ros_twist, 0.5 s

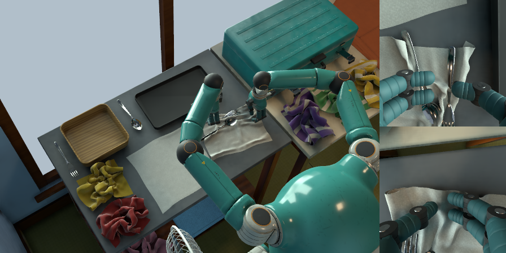R 544 -132 797, -2 1 -100, -100 1 2, 12, tips 0 -15 145, 12 14 146, -12 14 146. L 611 53 841, 0 1 -100, 97 -25 0, 18, tips 0 19 129, 12 -17 130, -12 -17 130. Base. Camera -211 707 2466, 43 -29 -85, -53 -85 2

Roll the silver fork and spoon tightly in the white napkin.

right_twist: {linear: {x: 0.000, y: 0.000, z: 0.000}, angular: {x: 0.00, y: 0.00, z: 0.00}}
right_gripper: {position: 0.016}
right_thumb: {thumb_x: 0.000, thumb_y: 0.000, thumb_z: 0.000}
right_index: {index_x: 0.000, index_y: 0.000, index_z: 0.000}
right_middle: {middle_x: 0.000, middle_y: 0.000, middle_z: 0.000}
left_twist: {linear: {x: 0.026, y: 0.015, z: 0.001}, angular: {x: 0.01, y: 0.00, z: -0.04}}
left_gripper: {position: 0.018}
left_thumb: {thumb_x: 0.000, thumb_y: 0.000, thumb_z: 0.000}
left_index: {index_x: 0.000, index_y: 0.000, index_z: 0.000}
left_middle: {middle_x: 0.000, middle_y: 0.000, middle_z: 0.000}
cmd_vel: {linear: {x: 0.000, y: 0.000}, angular: {z: 0.000}}
